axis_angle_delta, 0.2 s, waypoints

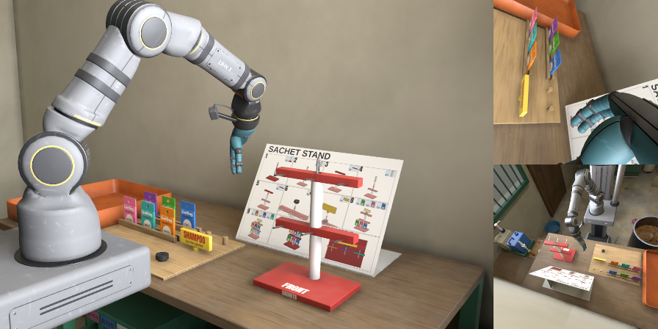R 517 -13 247, -16 -13 -98, 68 70 -21, 51, tips 13 7 104, 17 71 105, 3 72 105. Base. Camera -361 -738 481, 77 61 -19, 62 -78 1

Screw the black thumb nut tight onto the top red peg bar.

position: -2.9 5.5 -4.7; rotation: 0.38 -0.01 0.92 13.3; gripper: 5.2; thumb: 0.0 0.0 0.0; index: 0.0 0.0 0.0; middle: 0.0 0.0 0.0
base: 0.0 0.0 0.0
